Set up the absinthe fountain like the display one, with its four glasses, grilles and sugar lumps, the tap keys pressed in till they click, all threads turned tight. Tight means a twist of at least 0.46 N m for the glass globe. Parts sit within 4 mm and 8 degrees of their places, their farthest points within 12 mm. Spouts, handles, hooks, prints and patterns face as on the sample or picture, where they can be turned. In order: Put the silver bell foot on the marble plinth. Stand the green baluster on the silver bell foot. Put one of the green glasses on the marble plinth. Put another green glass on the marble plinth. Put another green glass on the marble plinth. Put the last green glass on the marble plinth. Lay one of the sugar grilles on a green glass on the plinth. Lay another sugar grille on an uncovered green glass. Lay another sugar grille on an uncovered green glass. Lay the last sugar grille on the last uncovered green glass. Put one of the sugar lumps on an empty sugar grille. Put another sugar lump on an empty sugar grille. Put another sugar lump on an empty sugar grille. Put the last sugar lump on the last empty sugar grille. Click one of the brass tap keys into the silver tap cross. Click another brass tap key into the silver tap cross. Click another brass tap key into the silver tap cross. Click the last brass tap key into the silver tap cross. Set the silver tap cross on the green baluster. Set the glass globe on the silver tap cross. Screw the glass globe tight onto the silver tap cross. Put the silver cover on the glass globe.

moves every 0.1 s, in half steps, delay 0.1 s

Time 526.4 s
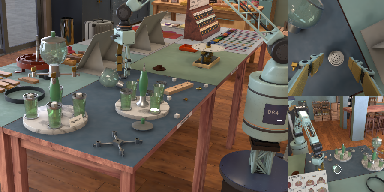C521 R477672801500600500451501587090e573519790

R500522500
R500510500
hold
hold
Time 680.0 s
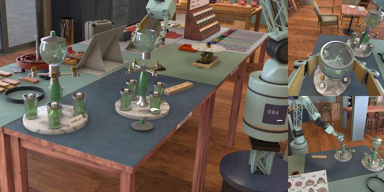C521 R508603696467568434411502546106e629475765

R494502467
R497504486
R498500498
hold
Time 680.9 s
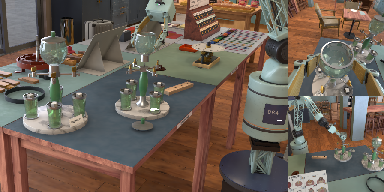C521 R507604688467566432410501544106e627477762

R500518500
R502516502
R502514502
R500514500
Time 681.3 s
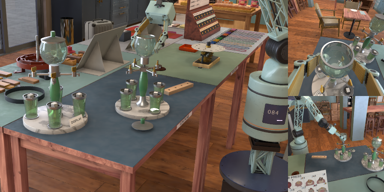C521 R507607688467565432410501545106e625478762

R500512500
R500510502
R502504502
hold
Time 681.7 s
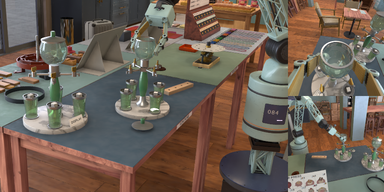C521 R507610688467565432410501544106e623478762

hold
R500500500502498498518
hold
hold
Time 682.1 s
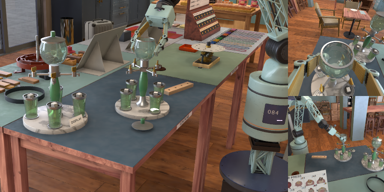C521 R507610688467565432410500544106e623478762

hold
hold
hold
R502502500502500498500
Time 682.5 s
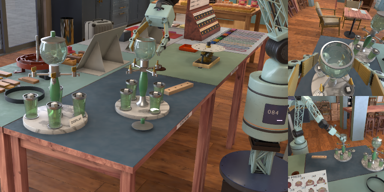C521 R507610688467566432410501544124e623479762

R502502500508500495500
R500500498517500491500
R500498498523500490500
R500498498527500488500
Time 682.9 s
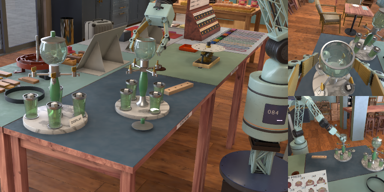C521 R507610688470571436410501544124e624478760

R500498498531500486500
R498500498533500485500
R498502498533500485500
R498502500531500486500
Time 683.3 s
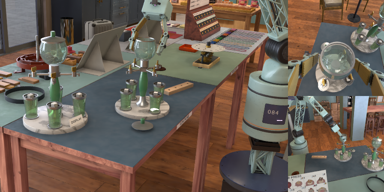C521 R507610687478585452410501544124e624479755

R500502498531500486500
R500502498533500485500
R500500498533500485500
R500502498533500485500
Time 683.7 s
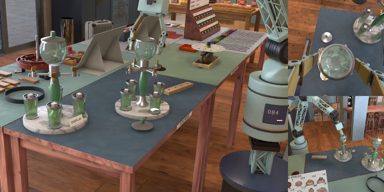C521 R507610687487595472410501544124e620482747

R500502498531500484500
R500504498529500486500
R500502500521500490500
R502500498512500495500
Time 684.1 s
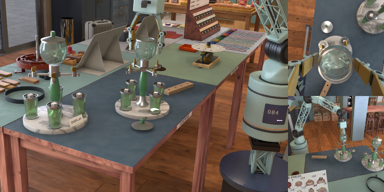C521 R506610687497600494410500545124e612489738

R502502500506500496500
hold
hold
hold
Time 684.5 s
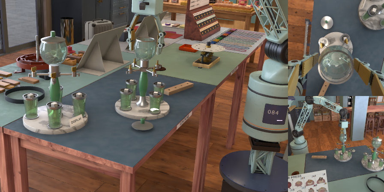C521 R506610687500600500410500545124e609492735

hold
hold
R500502498
hold
hold
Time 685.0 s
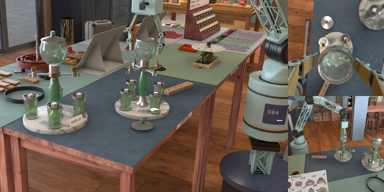C521 R507610687500600500410500544124e609492735

R502500500
hold
R500500500500500500480
hold
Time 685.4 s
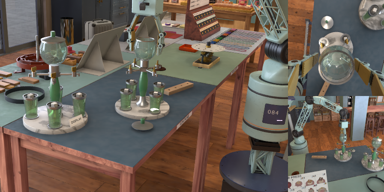C521 R507610687500600500410500544124e609492735

hold
hold
hold
hold
R502500500500534500497
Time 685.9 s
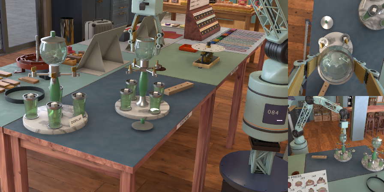C521 R506610687500600500410500545106e609492735

R502500500500568500500
R502500498500584500497
R502500498500584500497
R502500498500584500500
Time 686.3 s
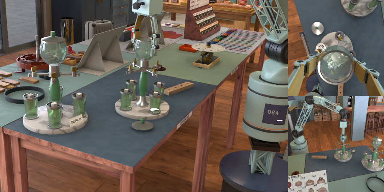C521 R506610687500600500447500585106e609492735

R502500498500584500500
R502500498500584500500
R502500498500584500500
R502500498500584500500
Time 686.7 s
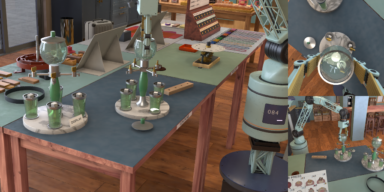C521 R506610687500600500498500600106e609492735

R502500498500586500500
R502500498500584500500
R502500498500584500500
R502500498500584500500
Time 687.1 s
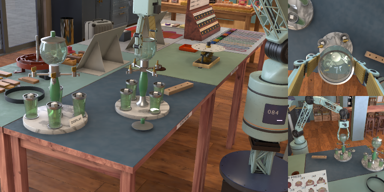C521 R506610687500600500563500578106e609492735

R502500498500584500500
R502500498500584500500
R502500496500584500500
R502500496500584500500
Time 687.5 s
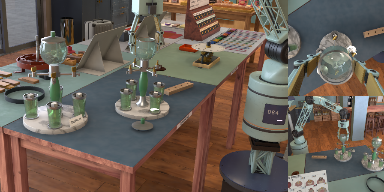C521 R506610688500600500594500534106e609492735

R502500496500584500500
R502500498500584500500
R502500498500584500500
R502500498500584500500
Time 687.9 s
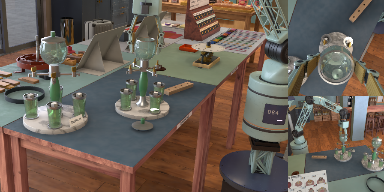C521 R506610688500600500596500473106e609492735

R502500496500584500500
R502500496500584500500
R500500498500562500500
R500500498500530500500
